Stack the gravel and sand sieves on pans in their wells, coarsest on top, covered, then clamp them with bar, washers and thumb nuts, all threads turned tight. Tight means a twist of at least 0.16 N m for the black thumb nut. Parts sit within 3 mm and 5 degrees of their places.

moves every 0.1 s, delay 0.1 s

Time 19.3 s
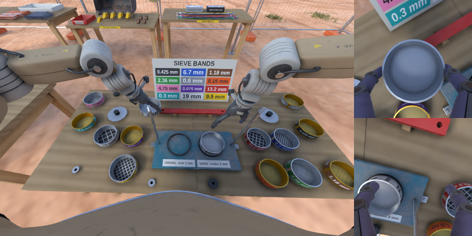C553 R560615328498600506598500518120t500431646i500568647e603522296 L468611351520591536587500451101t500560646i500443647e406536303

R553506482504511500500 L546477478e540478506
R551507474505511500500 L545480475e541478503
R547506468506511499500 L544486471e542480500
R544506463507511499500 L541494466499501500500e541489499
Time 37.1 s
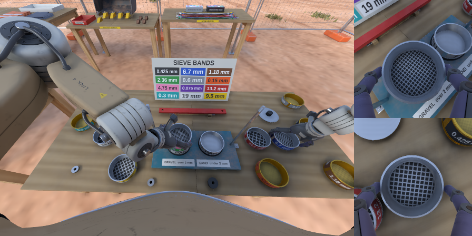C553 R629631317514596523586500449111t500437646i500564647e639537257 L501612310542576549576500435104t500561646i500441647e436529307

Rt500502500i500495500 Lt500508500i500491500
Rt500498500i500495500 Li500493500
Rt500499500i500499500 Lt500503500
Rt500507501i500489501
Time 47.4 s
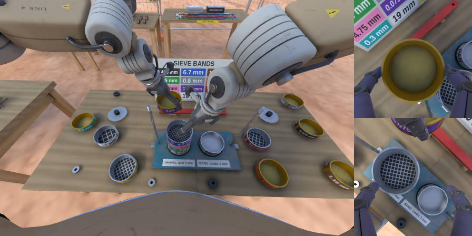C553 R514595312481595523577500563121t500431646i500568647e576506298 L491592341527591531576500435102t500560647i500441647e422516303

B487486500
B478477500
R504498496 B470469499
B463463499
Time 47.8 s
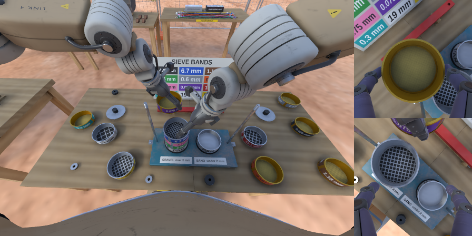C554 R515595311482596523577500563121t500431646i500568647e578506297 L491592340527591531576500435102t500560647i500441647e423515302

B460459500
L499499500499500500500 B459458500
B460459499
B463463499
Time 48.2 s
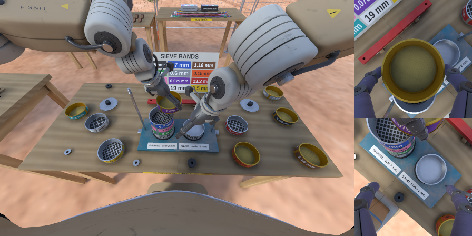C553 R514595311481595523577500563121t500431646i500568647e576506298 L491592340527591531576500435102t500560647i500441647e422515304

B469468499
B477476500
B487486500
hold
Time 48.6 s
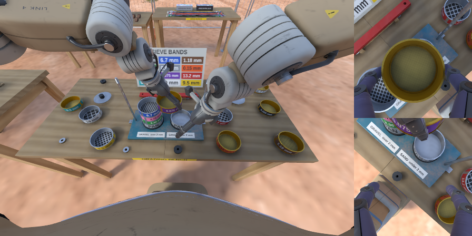C553 R514595312481595523577500563121t500431646i500568647e575506299 L490592341526591531576500435102t500560647i500442647e421516305

hold
hold
hold
hold
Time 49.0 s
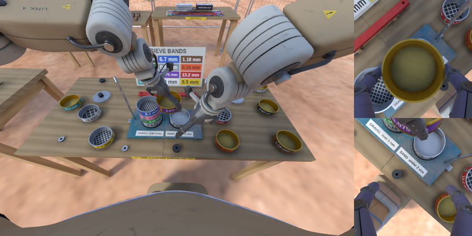C553 R514595312481596523577500563121t500431646i500568647e577506298 L491592341527591530576499435102t500560647i500441647e422516303

hold
hold
R507502500 L505501499
R515506500501500501500 L511505500500501500500
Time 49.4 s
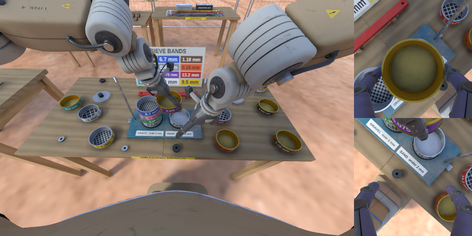C553 R514595312481595523577500563121t500431646i500568647e576506298 L491592341527591531576500435102t500560647i500441647e422516304

R524511501 L516512501
R531515502501500501500 L517521502501501500500
R537517503502499501500 L516528504
R541520502502499501500 L515532507
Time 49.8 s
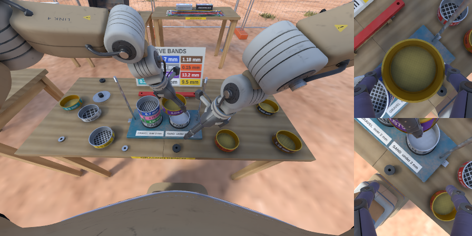C553 R523599313480595524577500563121t500431646i500568647e586510299 L496598341527591530575500434102t500560647i500442647e428519305

R543521502502500502500 L511531507500499500500
R542521502503500502500 L508525505
R541521501503500502500e547527480 L505519504501499499500
R540521499502500501500 L502512503
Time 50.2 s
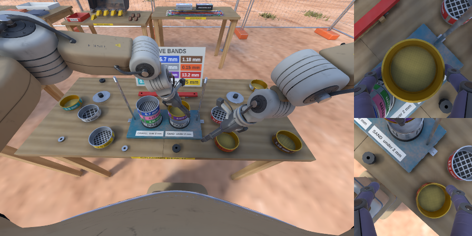C553 R541609314477593527577500564121t500431646i500568647e606520294 L502611345526592530576500435102t500560647i500442647e434528307

R535520499502500501500 L500506500
R528517500502501501500
R520514499502501501500 L499498499
R513510499
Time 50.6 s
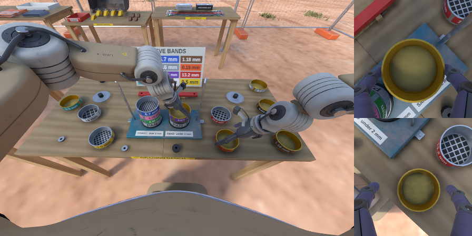C553 R556618315475592530577500564121t500431646i500568647e622530284 L502615346527591531576500435102t500560647i500441647e435531307

R505504499
hold
R499498499
hold
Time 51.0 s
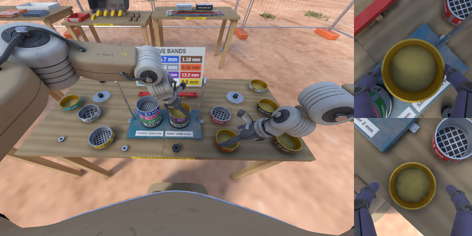C553 R560621315475592531577500564121t500431646i500568647e625533281 L502615346527591531576500435102t500560647i500441647e435531307

hold
hold
R498498499
R498502499 L498500499
R498509499 L498502499
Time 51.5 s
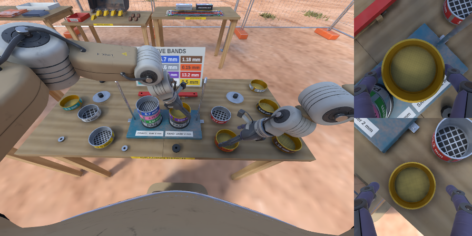C553 R560621315475592531577500563121t500431646i500568647e625533280 L502615346527591531576500435102t500560647i500441647e435531307

R498512499 L498504499
R499509499 L498504499
R499504499 L499503499
R499501499
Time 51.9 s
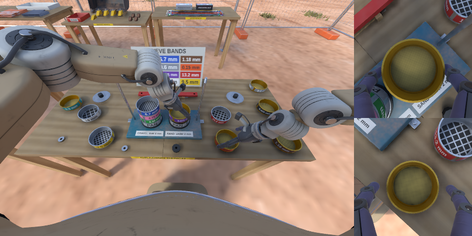C553 R560626315475592531577500563121t500431646i500568647e625536281 L502617346527591531576500435102t500560647i500441647e435532307

L499498498
hold
hold
hold
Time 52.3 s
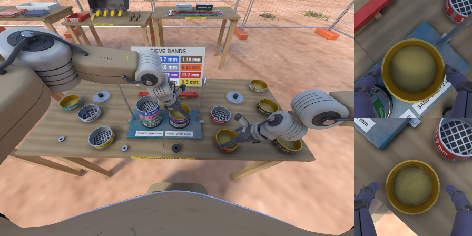C553 R560626315475592531577500563121t500431646i500568647e625537281 L502617346527591531576500435102t500560647i500441647e435533307

hold
R498497499 L498498499
hold
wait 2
R500504499 L499501498
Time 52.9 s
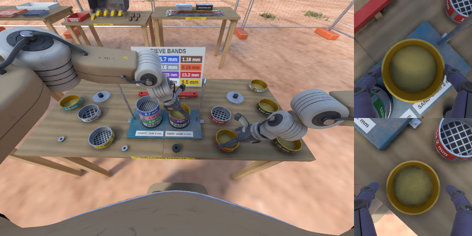C553 R559626315475592531577500563121t500431646i500568647e625537282 L502617346527591531576500435102t500560647i500441647e435533307

R500510499 L500505498
R500510499 L500506499
R499508498 L499504499
R499505499 L498501499500499500500
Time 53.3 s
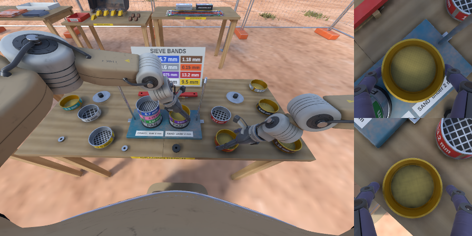C553 R560630315475592531577500563121t500431646i500568647e625539282 L502620346527591531576500435102t500560647i500441647e435534307

R499503499
hold
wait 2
Rt500505500i500495500 Lt500490501i500516501
L499499499500501500500t500501500i500500501
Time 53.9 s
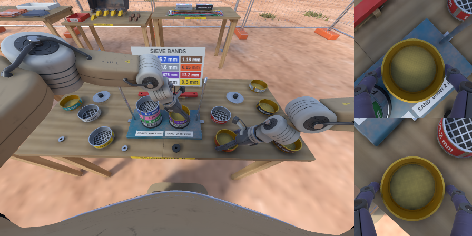C553 R560632315475592531577500563121t500431646i500568647e625541282 L502620346526591531576500436102t500560647i500441647e435534308

Rt500504500i500496500 Lt500502500i500498500
Rt500502500i500496500 Lt500504500i500496500
Rt500502500i500496500 Lt500507500i500492500
Rt500502500i500496500
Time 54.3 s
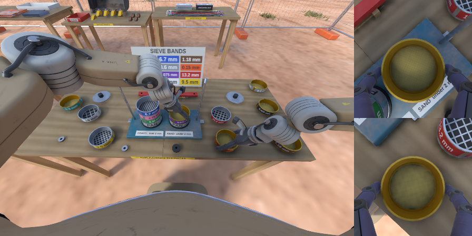C553 R560632315475592531577500563109t500436646i500563647e625541282 L502620346527591531576500435108t500563646i500439647e435534308

Rt500503500i500496500 Li500496500
Rt500503500i500501500
Ri500494501
Rt500510502i500482502
Rt500516502i500470501
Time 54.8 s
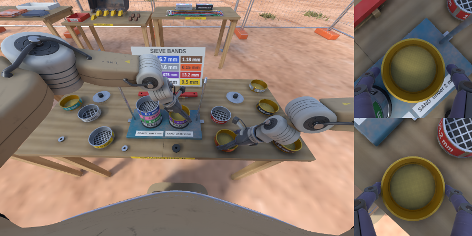C553 R560632315475592531577500563105t500439646i500560647e625541282 L502620346527591531576500435121t500569646i500432647e435535308

Rt500519502i500470500
Rt500520501i500470499
R499497499t500521501 L499497498
R498491499 L499489498
R495484500 L498479498
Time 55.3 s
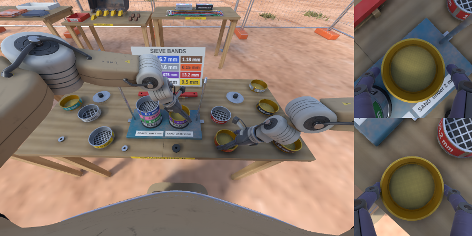C553 R560632315475592531577500563101t500440647i500557647e625541282 L502620346527591531576500435121t500569646i500432647e435534308

R487477502500499500500e491486511 L495468495
R478473504e482482519 L491460492
R465471506500498500500e470481527 L483455487499500501500
R455472508e458481532 L475456482498500502500
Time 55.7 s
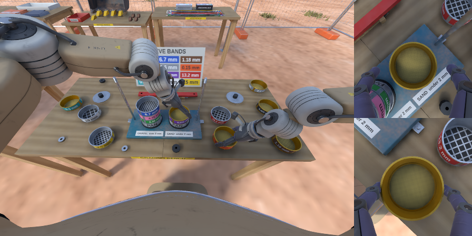C553 R555624316474591531577500564101t500440647i500557647e621535285 L500608345527591531576500435121t500569646i500432647e432527307

R450472509500498500500e453480530 L465463478498500502500
R450473508e452483525 L457474476497499502500
R448474508501499500500e451483521 L450487476497497503500
R448477510501499500500e450486517 L447498479497496503500
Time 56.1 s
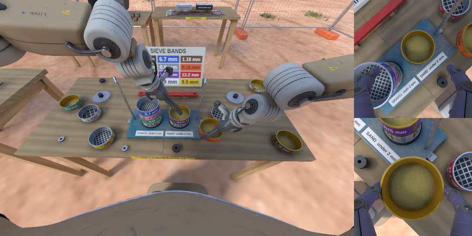C553 R535613320474592530575500566101t500440647i500557647e602525297 L487593336525592529576500435121t500569646i500432647e419516303

R449481512 L446508482497496502500
R449484516 L445512483497496502500
R454489525500501501500 L446515484497495502500
R462493533 L447516485498494502500
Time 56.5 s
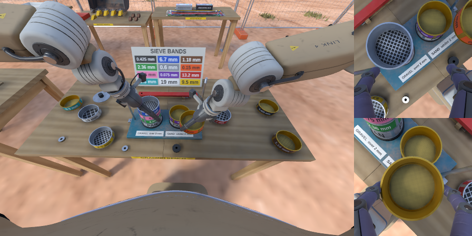C553 R514606326474592530574500567101t500440647i500557647e582519303 L465596328521594528580500440121t500569646i500432647e400517298

R476499537501502501500 L448518487498494501500
R491504535501502500500 L450518489498494501500
R501506529501502500500 L449521489498493501500
R505505520 L450522490499492502500e468519471
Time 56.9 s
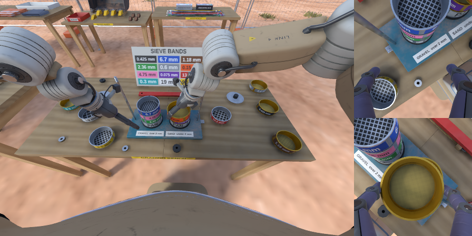C553 R502605340474592530576500565101t500440647i500557647e569522304 L442604323517595527585500447121t500569646i500432647e382524287

R505502509501501501500 L451523491499491502500e472517470
L453523493499491501500
L458521495499492501500
L464518495499494501500
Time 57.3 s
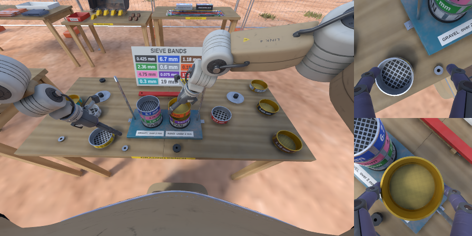C553 R503607346474592531577500564101t500440647i500557647e569523305 L421614320513596527591500458121t500569646i500432647e369531273

L474513496499495501500
L482508497500496501500
L491503498
hold
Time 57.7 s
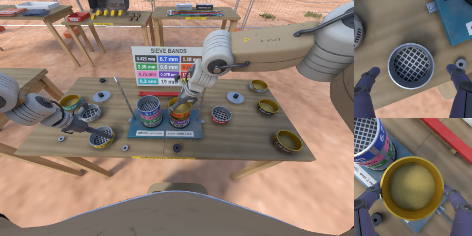C553 R503607346474591531577500564101t500440647i500557647e569523305 L408621318510596526594500465121t500569646i500432647e365536265

hold
hold
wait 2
R502499499 L503498500
R503499498
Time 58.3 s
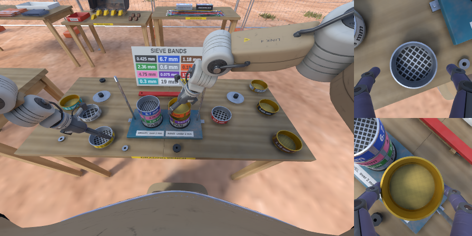C553 R503607346474591531577500564101t500440647i500557647e569523305 L407621318509596527594500465121t500569646i500432647e364536265

L503498499
hold
hold
R501502499 L500509498
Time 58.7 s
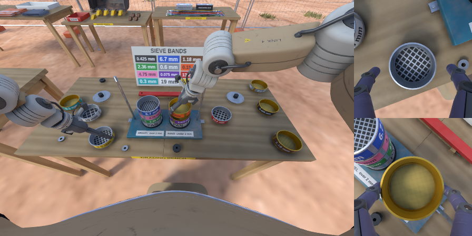C553 R504607346474591531577500564101t500440647i500557647e570524305 L408621319509596527594501465121t500569646i500432647e364536265

R502505500 L500519498
R501507500 L500519499
R501506499 L501515499500500500500
R501505498 L501510499
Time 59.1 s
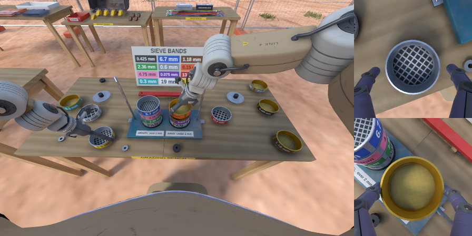C553 R504609346474591531577500564101t500440647i500557647e570525305 L408628318509596526594500465121t500569646i500432647e365538266

R501504498 L501506498
R501504499
R501503499 L501499499
hold
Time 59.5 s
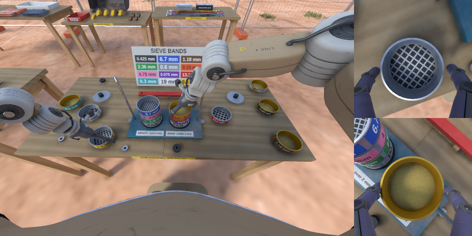C553 R504612346474591531577500564101t500440647i500557647e569527305 L408632318509596526594500465121t500569646i500432647e365540267

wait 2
Rt500515501i500478500 Lt500495500i500504500
Rt500505501i500492501
Rt500499500i500501500 Li500504500
Rt500496500i500503500 Lt500498500i500504500
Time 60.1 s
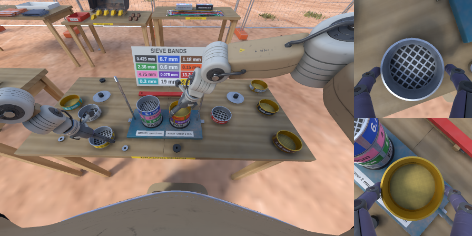C553 R504613346474591531577500564103t500440647i500559647e569527305 L408632318509596526594500465112t500564647i500435647e365540267

R501499499t500495500i500504501 Lt500498500i500504500
Rt500492499i500508500 Li500504500
Rt500495500 Lt500497500i500499500
R501498498500501500500
Lt500497500
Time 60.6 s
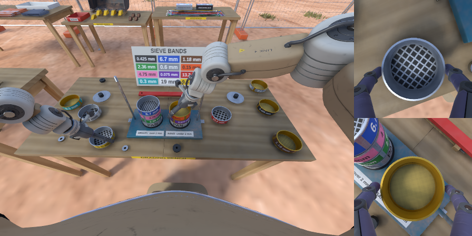C553 R504613346474591531577500564119t500431646i500567647e569527305 L408632318509596526594500465106t500562647i500439647e365540267

Rt500501500 Lt500496501i500510501
R501499499 Lt500489501i500522501
Lt500482501i500531500
hold
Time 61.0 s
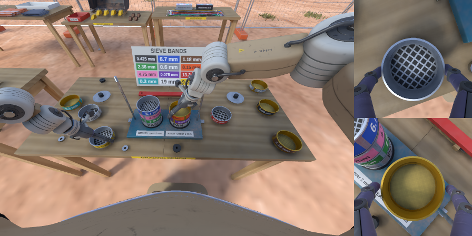C553 R504613346475592531578500563119t500432647i500568647e569527305 L408632318509596526594500465102t500559647i500441647e365540267

R501497499 L501497499t500479500i500529500
R501489501499499499500 L502491499
R500480504 L504484499
R499471511498499498500 L509476500500501500500
R500467520497499498500 L516469501500502500500
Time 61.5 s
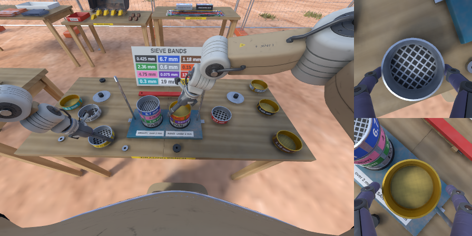C553 R504609347475592530577500564119t500432647i500568647e568525305 L408629318510596526594500465101t500559646i500442647e365539266

R505467532 L526462503500502500500e512481519
R514471540 L534460504500502500500
R527480538501500501500 L538460504500503501500
R539488534503501502500 L540460503500503500500
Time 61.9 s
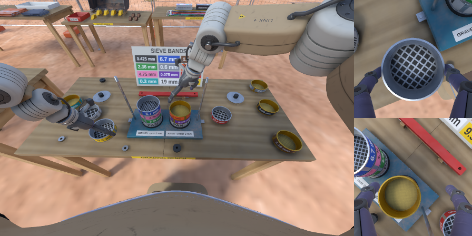C553 R506597360477593527576500565119t500432646i500568647e562519303 L418615320511596527593500463101t500559646i500442647e369531273

R549499526505503503500 L541460503499503500500e528471526
R552508516506505504500 L542463504499503500500e531467524
R551518504507508505500 L544466506500503500500e535470523
R548525493508510505500 L545471508500503500500
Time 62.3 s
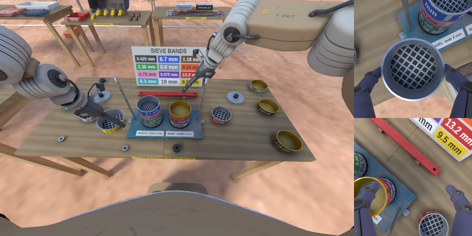C553 R524596372474591533579500562119t500432646i500568647e574521304 L435599322511596526591500459101t500559646i500442647e380519283

R543530483508511505500 L547477512500503500500
R538530476507511504500 L547483517500503499500e545482520
R537529471507510504500 L544490524500503499500e545487518
R537526470507510504500 L538495530501503500500
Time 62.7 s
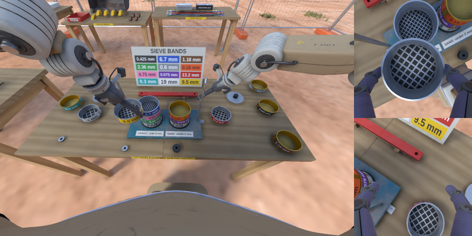C553 R542609367475585547587500548119t500432646i500568647e599529299 L454590328512596525589500455101t500559646i500442647e397509292

R534523472507509503500 L527501533501504500500
R528518477505507502500 L513506533
R520513482504505501500 L501507527501502499500
R514508487503504501500e510508490 L496506518501502499500
